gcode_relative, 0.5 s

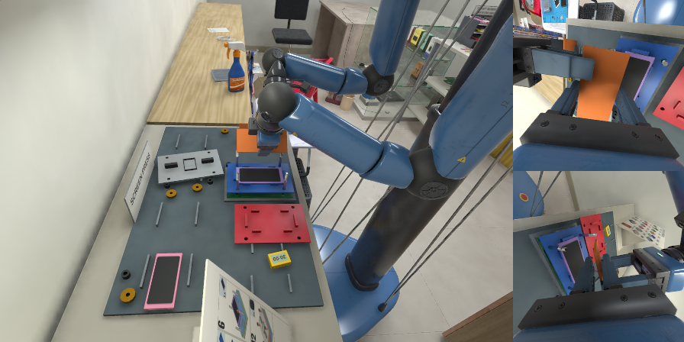R 350 -62 174, 0 82 -58, -1 58 82, 18. L 391 -34 166, 1 -58 -81, 0 81 -58, 66. Base. Camera 470 555 593, -9 -73 -68, -100 6 6

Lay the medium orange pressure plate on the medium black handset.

T1 G91 G1 X-0.2 Y-22.8 Z10.6
T2 G91 G1 X0.2 Y13.5 Z-21.1 A13.0 B0.1 C0.1 S60.7
